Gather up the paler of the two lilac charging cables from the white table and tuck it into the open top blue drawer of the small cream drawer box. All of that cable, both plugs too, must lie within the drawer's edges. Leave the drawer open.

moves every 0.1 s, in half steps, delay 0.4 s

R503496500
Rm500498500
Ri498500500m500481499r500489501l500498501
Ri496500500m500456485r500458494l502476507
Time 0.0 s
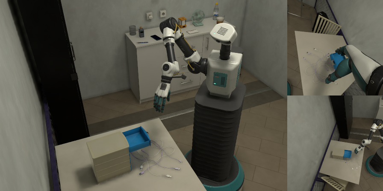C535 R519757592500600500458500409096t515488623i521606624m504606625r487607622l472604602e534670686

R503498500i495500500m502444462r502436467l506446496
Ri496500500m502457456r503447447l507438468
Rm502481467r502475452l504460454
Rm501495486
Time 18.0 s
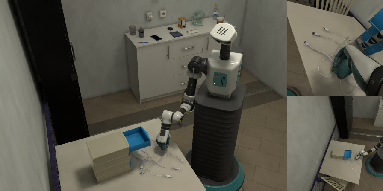C535 R521847589513599492446500416000t518541605i519554607m507544567r490541560l479540554e568821678

R490392497497506519500
R485376496498506521500
R487372497495506522500
R491376498493506520500
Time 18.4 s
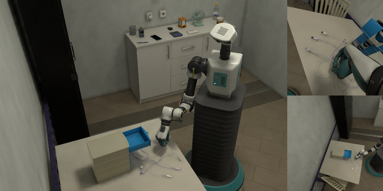C535 R520837589511599491446498416000t518541605i519554607m507544567r490541560l479540554e567821676

R496382499489504519500t500502499i500498499
R500384500486504520500m500500499r500500499l500500499
R501376498483502517500
R498368496483502517500t500501500i500499500
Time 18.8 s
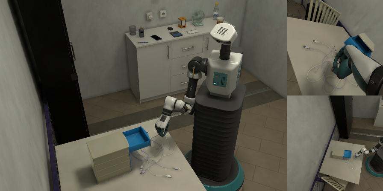C535 R517813588496599488443488419000t518541605i519554607m507544567r490541560l479540554e567819665

R494358495481502516500
R492358494480502517500m500500501r500500501l500500501
R494360492479500519500
R494362492476500519500t500502499
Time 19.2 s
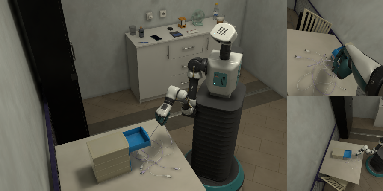C535 R515790587484596478444473422000t518541605i519554607m507544567r490541559l479540554e567816651

R495360493473498519500
R498358496472498521500
R503358500472498521500
R504356501472498521500
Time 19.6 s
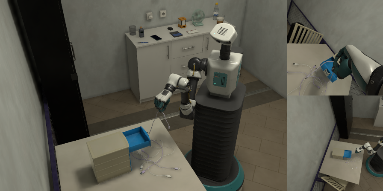C535 R513763585472590466448456427000t518541606i519554607m507544567r490541560l478540554e561805633

R506356505472498518500
R506362508472498518500
R505378510469500518500
R502390507468502520500
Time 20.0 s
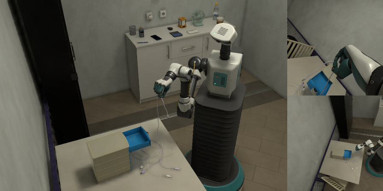C535 R512735584461577450456437437000t518541606i519554607m507544567r490541560l478540554e555791620

R500386503473502516500
R500374497480502514500
R495364493486502514500
R494362492488504514500
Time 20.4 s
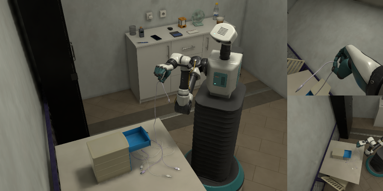C535 R512709585453561436465421450000t518541606i519554607m507544567r490541560l478540554e550775611

R487360494487508512500
R484360494486512514500i500498499
R481362494484514515500
R481360492484516515500t500503499m500500499r500500499l501500499
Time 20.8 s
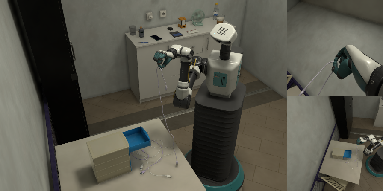C535 R510684583447547430472412462000t518541606i519554607m507544567r490541560l478540554e547760606

R476362488483516514500i501497498m500500498r500501498
R470366483483514514500l500501498
R464382480486514514500
R461400480490514512500m500500499r499500499
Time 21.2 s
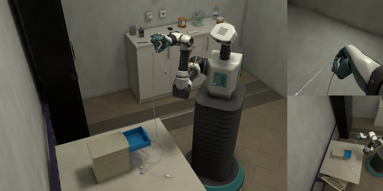C535 R506657582438536430478407471000t518541606i519554607m507544567r490541560l478540554e546739603

R461422480491516511500t500503498
R461442480492516506500
R460464479493514505500
R460480479497514503500
